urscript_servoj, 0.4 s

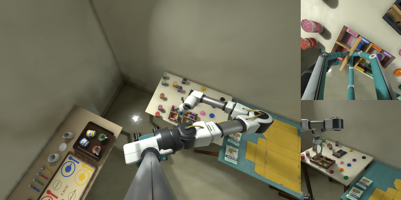R joints 60 99 -90 134 -108 63 -15, 227 -351 98, 2 5 -100, -59 -81 -5, 3, tips 0 -12 199, 4 4 199, -5 4 198. Torso joints 443. Base. Camera 31 -26 1142, 35 -9 -93, -25 -97 -1
servoj([1.0481, 1.7337, -1.5794, 2.3424, -1.8806, 1.0976, -0.2679])
rq_move(251)
set_thumb([0.000, -0.012, 0.199])
set_index([0.004, 0.004, 0.199])
set_middle([-0.005, 0.004, 0.198])
set_torso([0.443])
set_base([0.000, 0.000, 0.0000])

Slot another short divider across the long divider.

servoj([1.0470, 1.7237, -1.5779, 2.3436, -1.8958, 1.1090, -0.2519])
set_thumb([0.000, 0.002, 0.194])
set_index([-0.008, -0.010, 0.193])
set_middle([0.007, -0.004, 0.192])
set_base([0.000, 0.000, 0.0003])
